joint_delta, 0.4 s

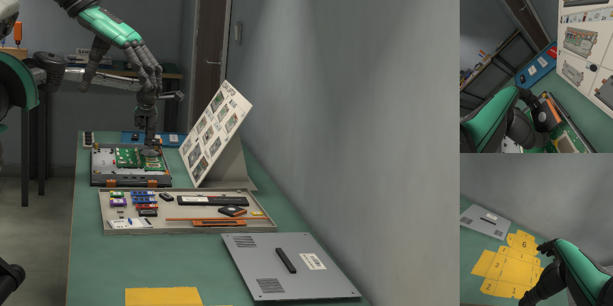R joints 8 136 41 107 121 -74 43, 438 -195 444, 0 0 -100, 100 0 0, 96, tips 15 -12 123, 21 106 124, 4 106 125, -13 107 122, -28 104 102. L joints 52 93 -57 57 63 -64 75, 312 842 79, -1 2 -100, 16 -99 -2, 53, tips 15 -8 124, 23 -76 125, 6 -76 125, -10 -43 56, -22 -41 51. Torso joints 211. Base. Camera 681 -1266 658, -5 96 -27, 99 7 8

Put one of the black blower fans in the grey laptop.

L524423534362450485467486t501476497i499512498m500512497r500500500l500500500 B500500500
